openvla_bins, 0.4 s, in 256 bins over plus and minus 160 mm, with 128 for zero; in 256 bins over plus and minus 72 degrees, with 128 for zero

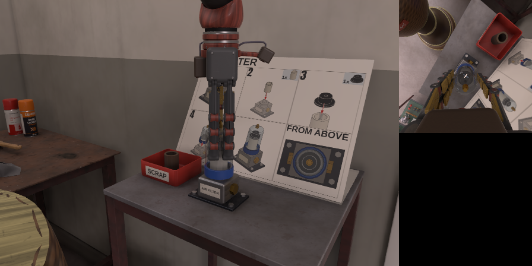R 38 20 593, 0 96 29, -2 -29 96, 62. Camera 305, 0 -96 -29

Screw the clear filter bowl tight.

128 128 128 128 128 128 81
